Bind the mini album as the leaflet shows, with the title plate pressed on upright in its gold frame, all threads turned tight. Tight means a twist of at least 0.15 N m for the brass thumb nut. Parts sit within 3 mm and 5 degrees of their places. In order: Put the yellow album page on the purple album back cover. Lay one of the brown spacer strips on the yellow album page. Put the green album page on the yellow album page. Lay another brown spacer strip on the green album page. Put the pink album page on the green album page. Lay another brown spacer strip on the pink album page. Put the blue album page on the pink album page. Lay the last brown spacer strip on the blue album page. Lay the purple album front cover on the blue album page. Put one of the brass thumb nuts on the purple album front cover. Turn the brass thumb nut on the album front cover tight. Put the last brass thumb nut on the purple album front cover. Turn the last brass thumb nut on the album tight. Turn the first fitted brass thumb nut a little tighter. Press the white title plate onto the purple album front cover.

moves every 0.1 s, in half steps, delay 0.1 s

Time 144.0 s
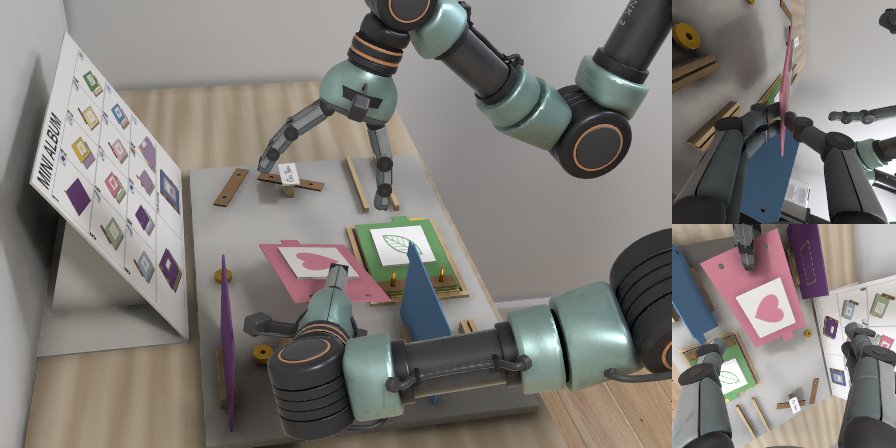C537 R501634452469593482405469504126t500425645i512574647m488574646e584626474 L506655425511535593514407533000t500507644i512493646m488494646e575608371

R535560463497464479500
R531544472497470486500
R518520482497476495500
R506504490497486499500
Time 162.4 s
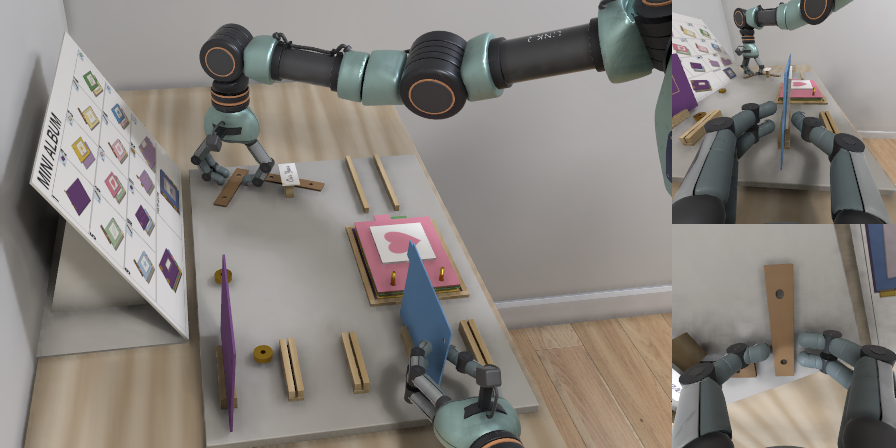C537 R465687531500600500403500524025t500478629i512520630m488521630e541625510 L536669414476510596597508524015t500516646i512485647m488483646e628671373

Ri500496500m500496500 Lt500495500i500506500m500505500
Rt500498500i500496500m500496500 Lt500494500i500506500m500506500
Ri500496501m500496501 Lt500494500i500506500m500506500
Ri500496501m500496501 Lm500506500
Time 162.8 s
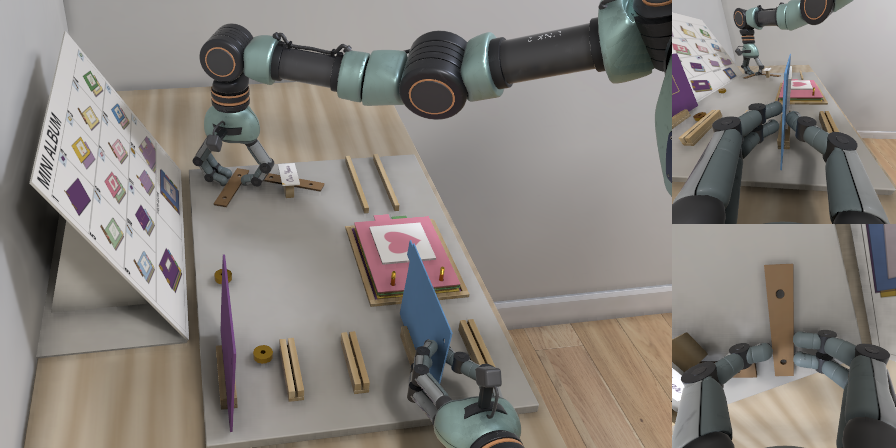C537 R465687531500600500403500524020t500480629i512516630m488517630e541625510 L536669414476510596597508524003t500510646i512491647m488488647e628671373

Ri500496501m500496501 Lt500500499i500502499m500506499
Ri500495500m500495500 Lt500491496i500509496m500506497
R505500497500502500500i500495500m500495500 Lt500483490i500515492m500511494
Ri500495500m500495500 Lt500475486i500519490m500515491
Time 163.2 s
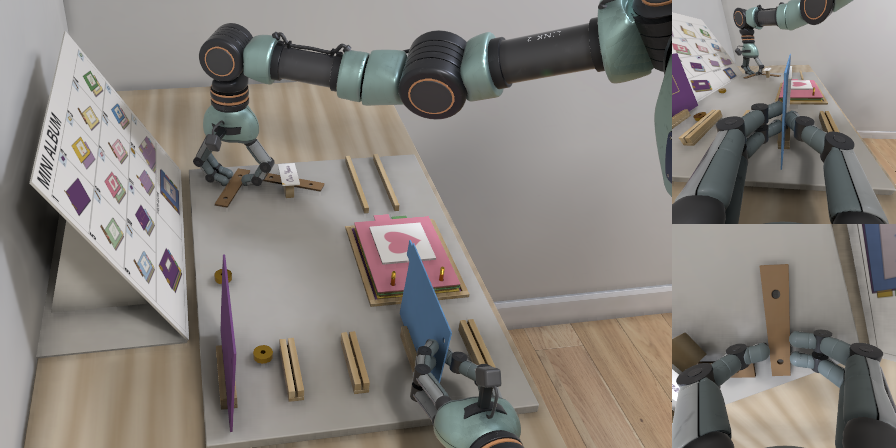C537 R464686531500600500403500524019t500477629i512513631m488513631e541625510 L536669414476510596597508524000t500509646i512493647m488493647e628671373

Rt500504499i500499499m500499499 Lt500477486m500515492
Rt500507498i500498498m500498498
Lt500478487
hold
Rt500505499
hold
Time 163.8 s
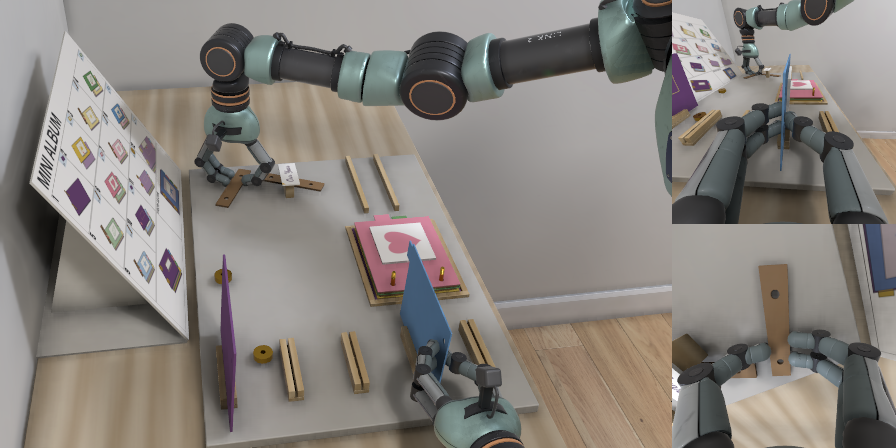C537 R465686531500600500403500525017t500478629i512512631m488512631e542625510 L536669414476510596597508524000t500507645i512494647m488494646e628671373

hold
R502498499 L502496499
R502490499e499488498 L502488499e500490500
R502478499e499474498 L502476499e500476500
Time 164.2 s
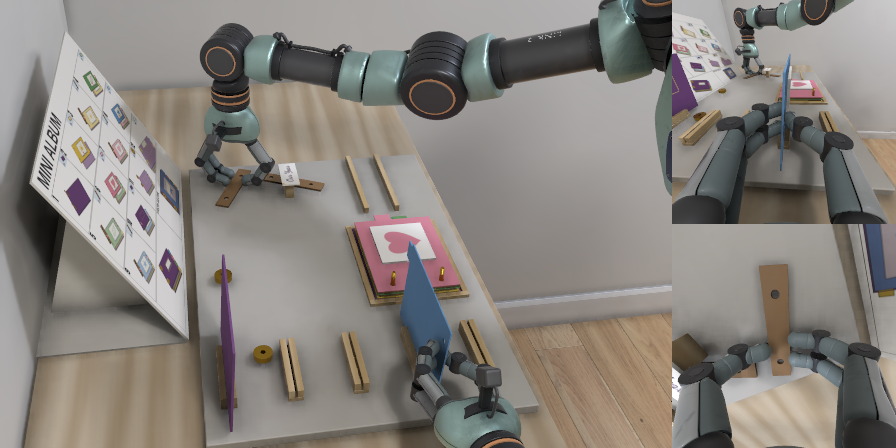C537 R465686531500600500403500525016t500479629i512512631m488512631e541625510 L536669414476510596597508524000t500507645i512494647m488494646e628671373

R504462500e499462498 L502464499e500464500
R504450500e500456500 L504454498e500458500
R504444498t500505497i500496498m500496498e498456501 L504448498501500502500e498458501
R504446498t500507497i500494498m500494498e497456499 L502448499e498458501
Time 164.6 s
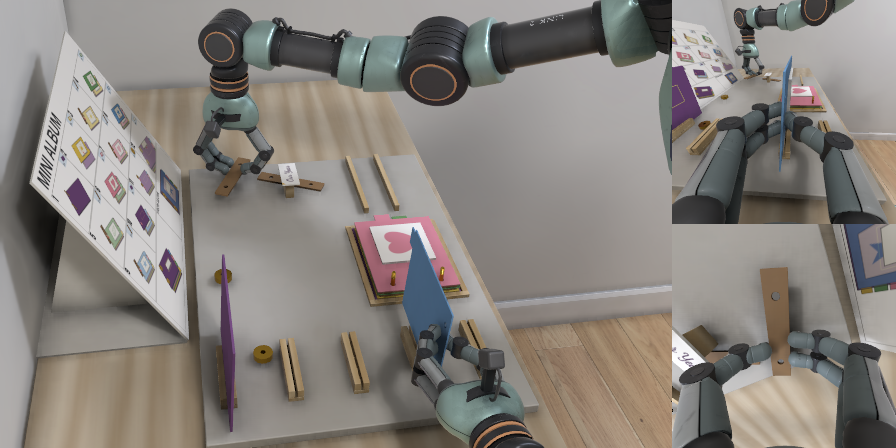C537 R465679531500600500403500525016t500479630i512512631m488512631e542618510 L536661414476510596597508524000t500507645i512494647m488493646e628664373

R504454498e497456499 L502454499e498458501
R504458498t500508496m500493497e497456499 L502458499e499460498
R504456498e496456497 L502458499e499460498
R504454498e497456499 L504458498e497460499
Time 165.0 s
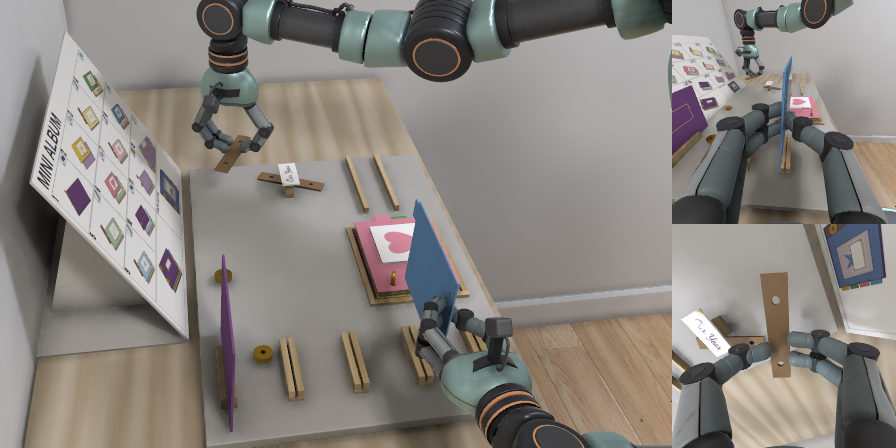C537 R465669531500600500403500525015t500479630i512511631m488511631e542609510 L536651414475510596597508524000t500507645i512494647m488493646e628655373

R504458498e496456497 L503462496e499460498
R504458498e496456497 L503460496e499458498
R503456496e496456497 L502456499e498458501
R504456498e496456497 L502456499e498458501
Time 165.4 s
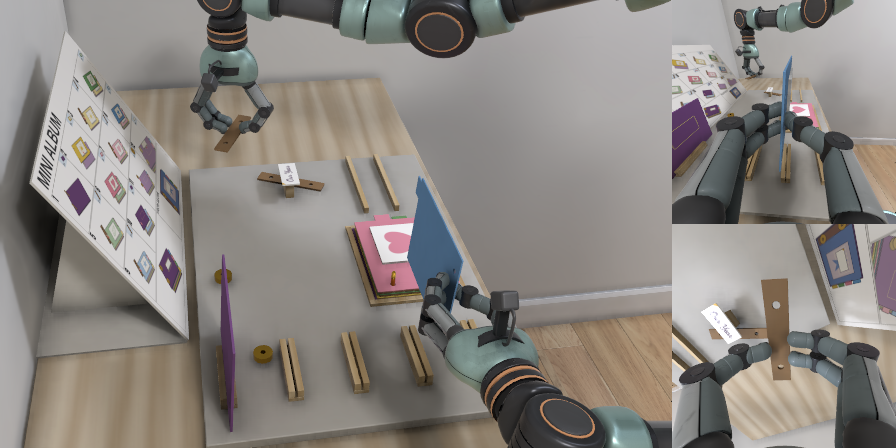C537 R465660531500600500403500525015t500479630i512511631m488511631e542600510 L536642414475510596597508524000t500507645i512494647m488493646e628646373

R504458498e497456499 L502460499i500519490e498460501
R504456498e497456499 L504460498e497460499
R504456498e496456497 L504458498e497458499
R504460498e496456497 L504462498e499460498
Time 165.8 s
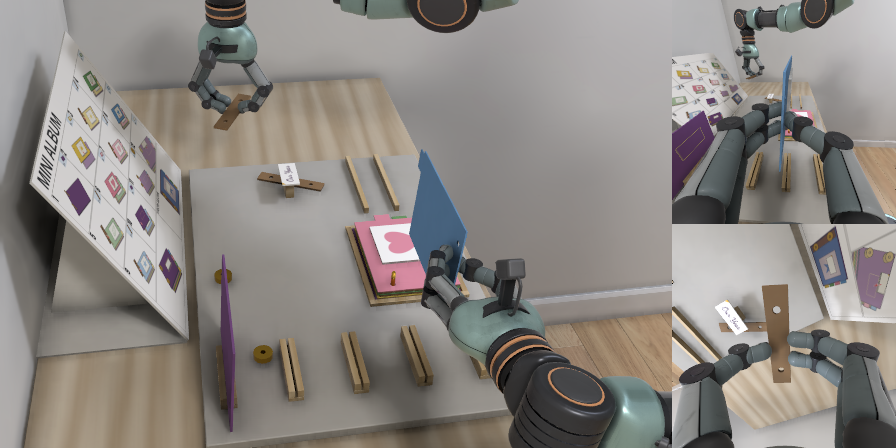C537 R464651531500600500403500525015t500479630i512511631m488511631e542591510 L536633414475510596597508524000t500507645i512494647m488493646e628637373

R504468498e496456495 L502470499e499460498
R504480498e496468497 L502482499e499472498
hold
hold
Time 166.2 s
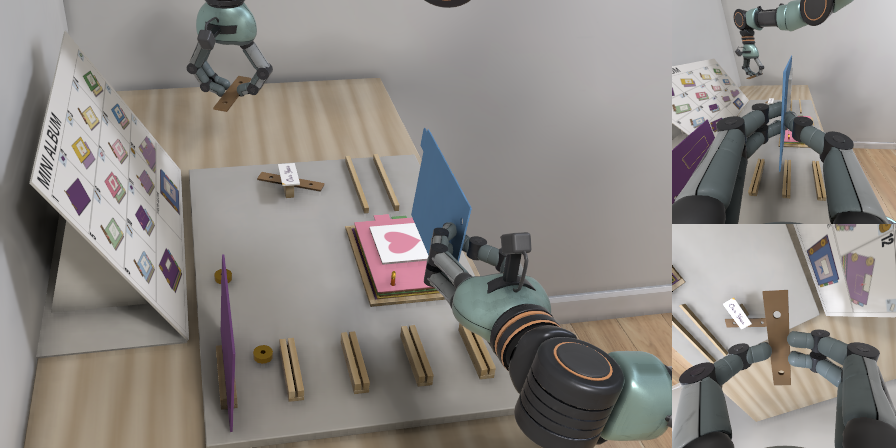C537 R464645531500600500403500525015t500479630i512511631m488511631e542583510 L536627414476510596597508524000t500507645i512494647m488493646e628629373

hold
Rt500509495i500494497m500494497
R504494498
R510496493500502500500 L504496494
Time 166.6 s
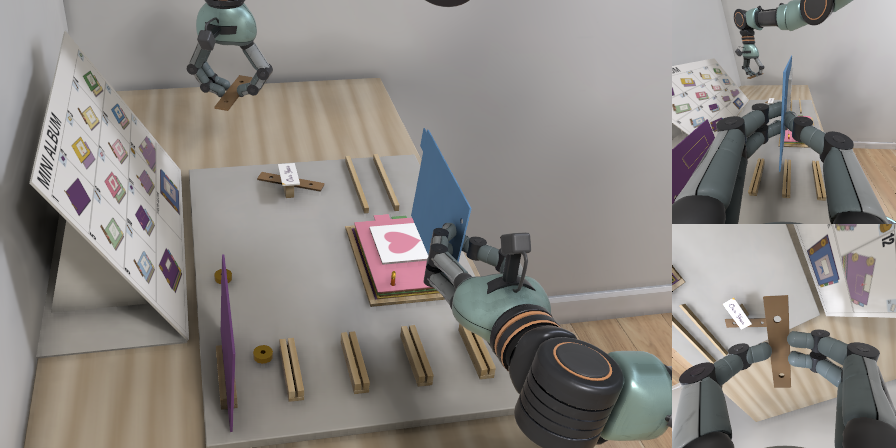C537 R464645531500600500403500525015t500479630i512511631m488511631e542583510 L536627414475510596597508524000t500507645i512494647m488493646e628629373

R523504482500508500500 L506496488
R542512471500516500500 L506494479i500520489m500514493
R557516461500522500500 L507494472
R569520453500524500500 L508494467
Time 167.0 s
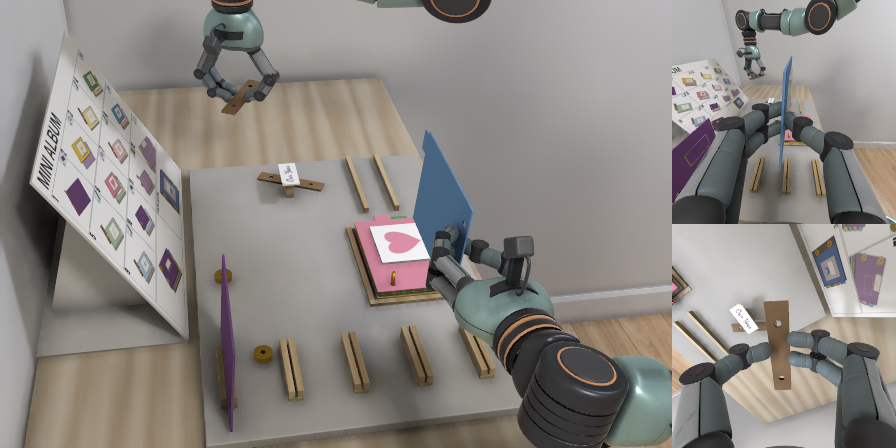C537 R469647528500600500405500531015t500479630i512512631m488512631e547591512 L536627412476510596597508524000t500507645i512494647m488493646e628629370

R578524445498528501500 L508494471
R586528438498534501500 L507494477
R594530437497538499500 L505496487
R592528438497538499500
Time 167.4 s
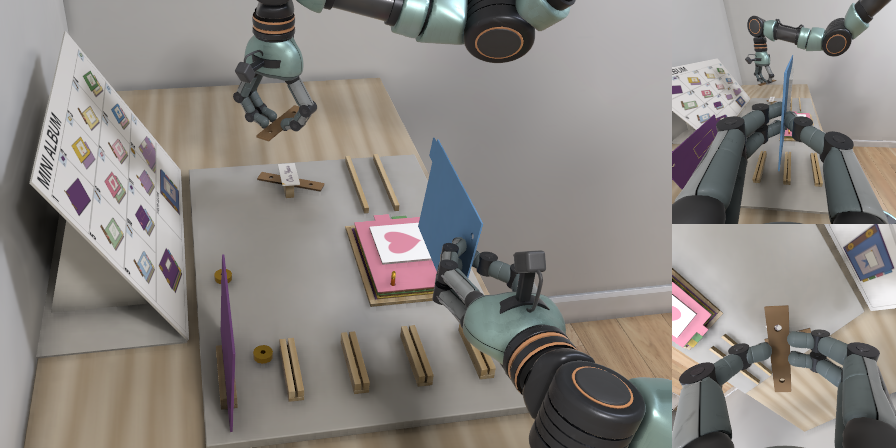C537 R485653516499600500414499551015t500479630i512512631m488512631e564607516 L537626406476510596597508524000t500507645i512494647m488493646e629630363

R590528438499540498500 L502498499
R592530438499542498500
R589530437497542499500
R589532437497544499500
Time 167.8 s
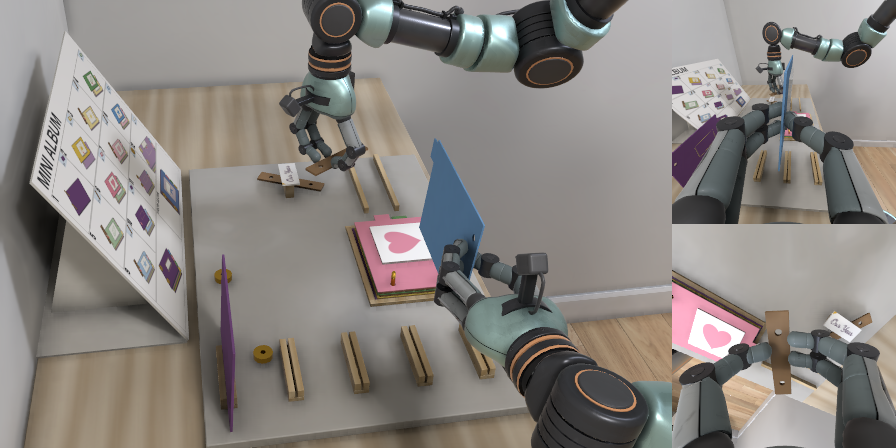C537 R505660503500600500433500574015t500479630i512512631m488512631e582616517 L537626405476510596597508524000t500507645i512494647m488493646e629630362

R588534435499544498500
R588534433499544498500
R582534431502542499500
R580536428502538499500
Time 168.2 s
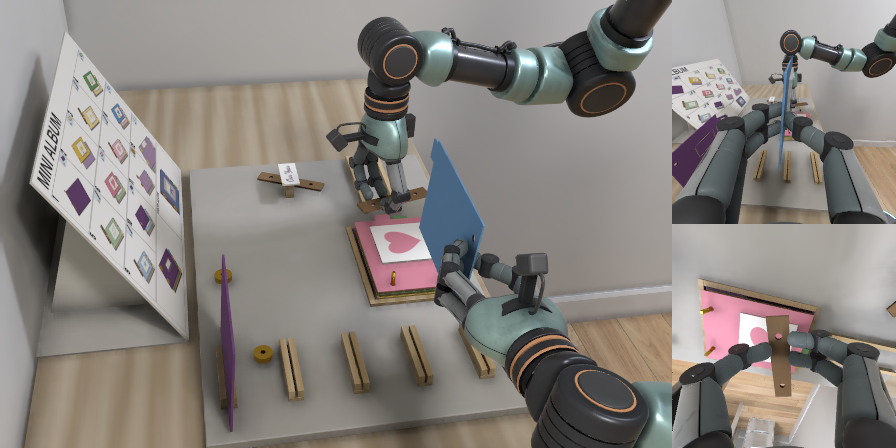C537 R524667488500600499460501592015t500479630i512512631m488512631e599624510 L537626405476510596597508524000t500507645i512494647m488493646e629630362

R563530427500528500500
R544522430500518500500
R525512441502508499500
R514508451
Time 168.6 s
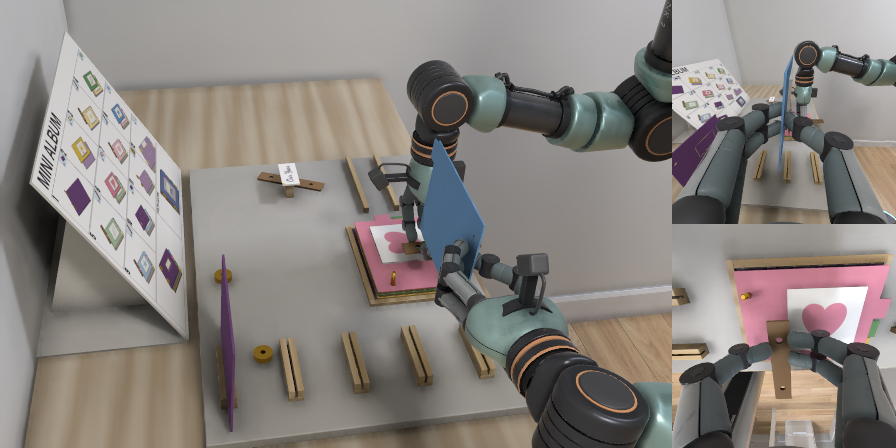C537 R538674473500600500482500598015t500479630i512512631m488512631e614629489 L537626405476509596597508524000t500507645i512494647m488493646e629630363

R508504470
R503500488
hold
hold
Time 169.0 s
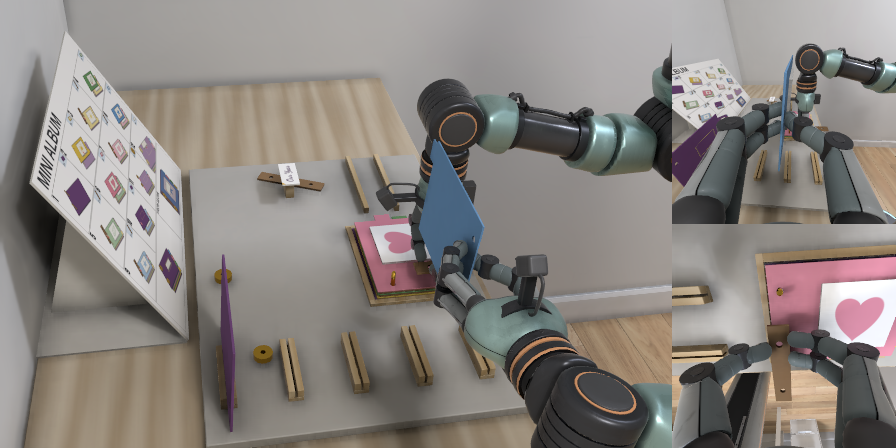C537 R539675465500600500483500599015t500479630i512512631m488512631e617629477 L537626405475509596597508524000t500507645i512494647m488493646e629630362

hold
hold
hold
R501498502 L503498501
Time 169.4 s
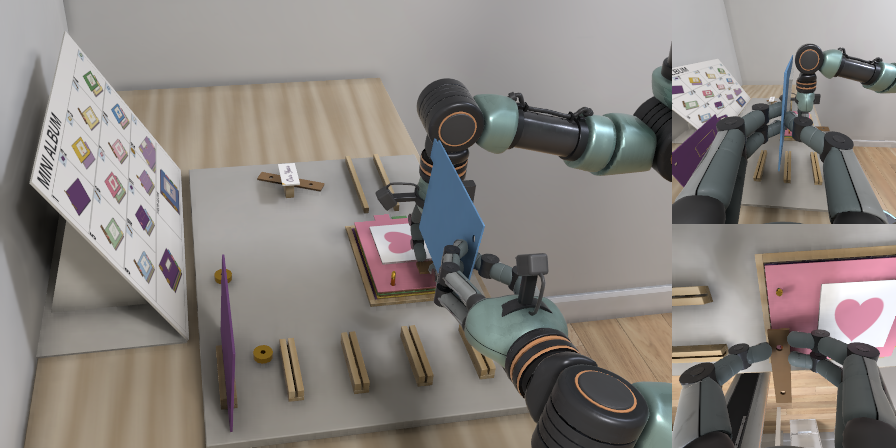C537 R539675465500600500483500599015t500479630i512512631m488512631e616629477 L537626405475509596597508524000t500507645i512494647m488493646e629630363

hold
R501500502
hold
hold
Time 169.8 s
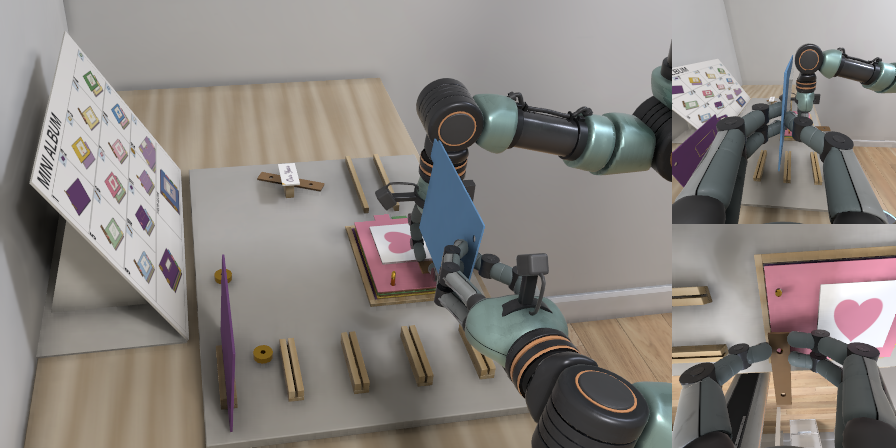C537 R539675466500600500483500599015t500479630i512512631m488512631e616629478 L537626405475510596597508524000t500507645i512494647m488493646e629630363

hold
hold
hold
hold
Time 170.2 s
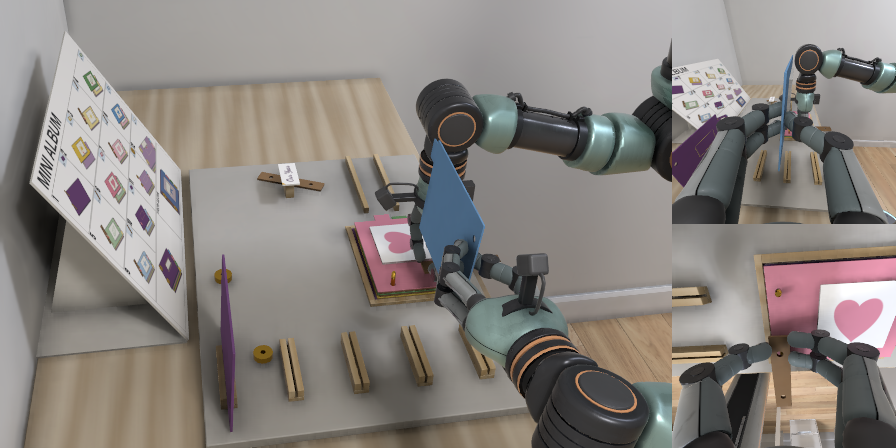C537 R539676466500600500483500599015t500479630i512512631m488512631e616629478 L537626405475509596597508524000t500507645i512494647m488493646e629630363

Rt500510494m500495498
R500498500
R496496500 Lm500514494
R486494498
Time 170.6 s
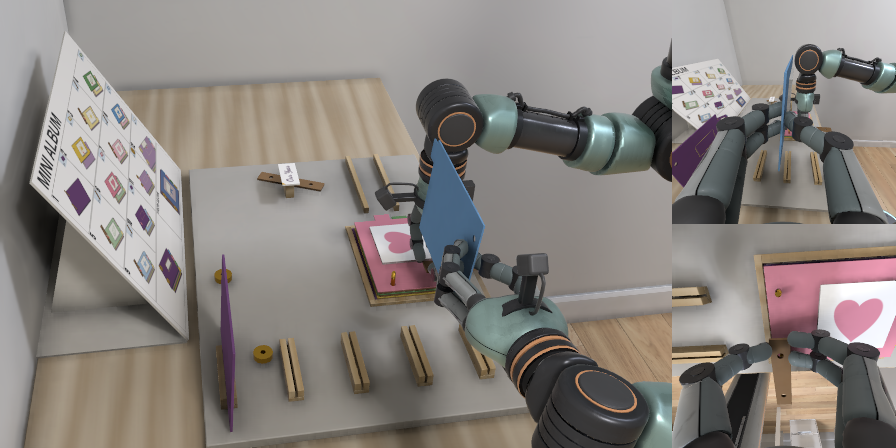C537 R539675465500600500483500599015t500479630i512512632m488512632e616629478 L537626405475509596597508524000t500507645i512494647m488493646e629630363

R470496497498500501500
R457498494
R452498492498500501500
R454498493499500503500
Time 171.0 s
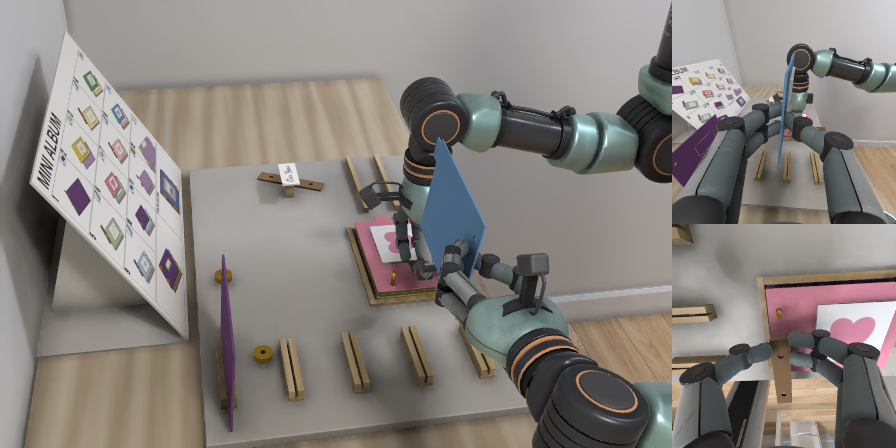C537 R532675465500600500483500599015t500480629i512512632m488512632e610630478 L537626405475509596597508524000t500506645i512494647m488493646e629630363

R462498496499500503500
R477498498t500509495m500493496
R490498498
hold
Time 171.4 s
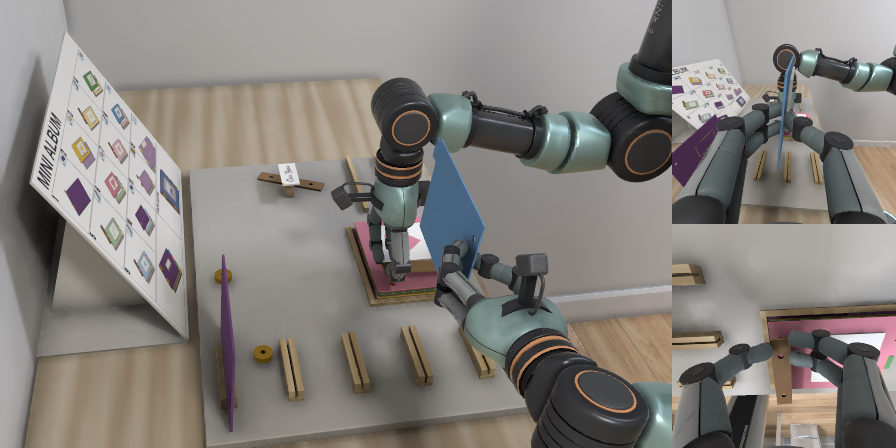C537 R524675464499600499483501599015t500480629i512512632m488512632e602629478 L537626405475509596597508524000t500506645i512494647m488493646e629630363

hold
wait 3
R504500500
hold
hold
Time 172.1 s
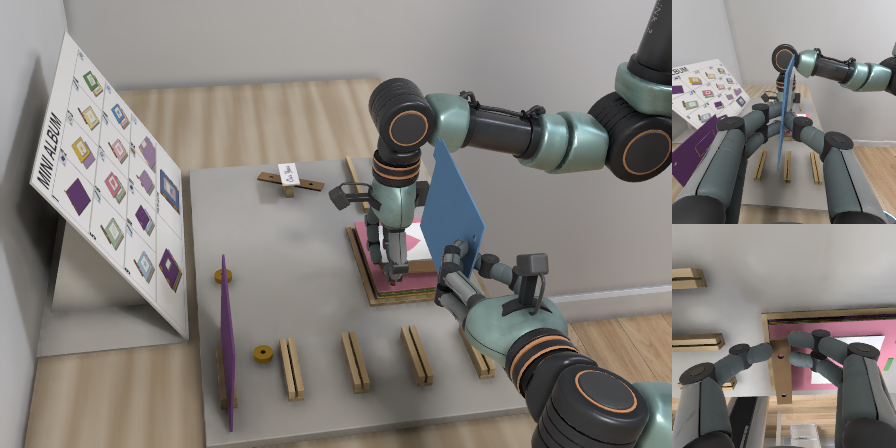C537 R524675463499600499483501598015t500480629i512512632m488512632e602629478 L537626405475509596597508524000t500506645i512494647m488493646e629630363

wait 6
R500498500
R499498498
R499498498
R499498498
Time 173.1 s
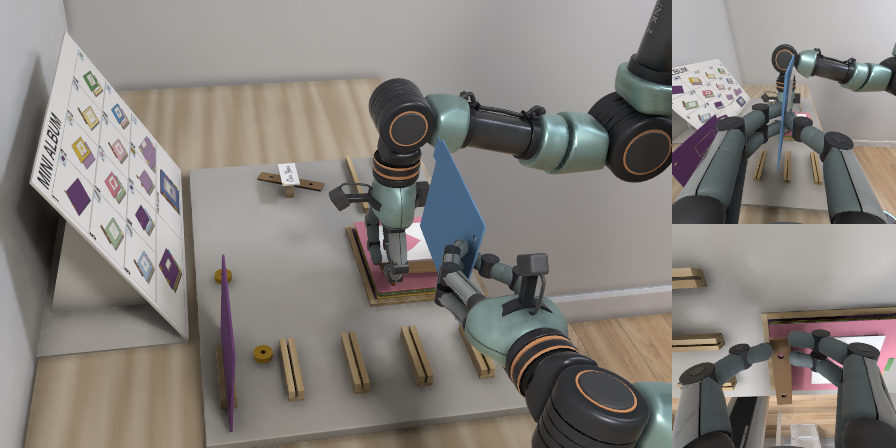C537 R524675463499600499483501598015t500480629i512512632m488512632e601629478 L537626405475509596597508524000t500506645i512494647m488493646e629630363

hold
hold
Rt500508496i500493496
hold
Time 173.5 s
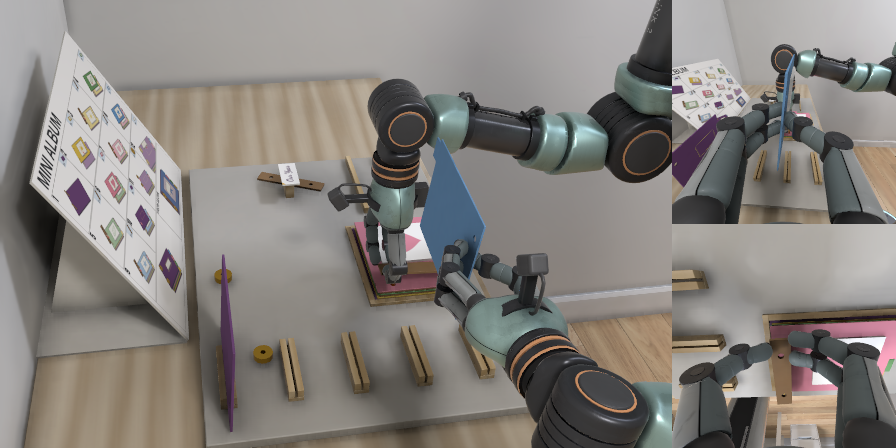C537 R523675463499600499483501599015t500480629i512512632m488512632e601629477 L537626405475509596597508524000t500506645i512494647m488493646e629630363

hold
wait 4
R501500502
R501502502
R502504499
